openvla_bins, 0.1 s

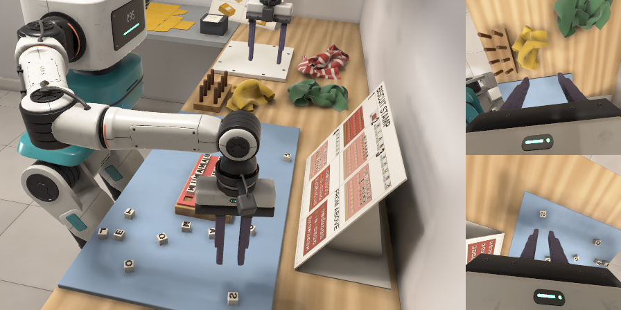R -5 186 779, -6 83 55, -100 -5 -4, 27. L 99 -301 1310, -5 83 55, 98 16 -15, 77. Base. Camera 664, 5 -84 -55

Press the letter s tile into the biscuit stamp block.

129 135 119 128 127 127 54 128 128 128 128 128 128 153 128 128 128
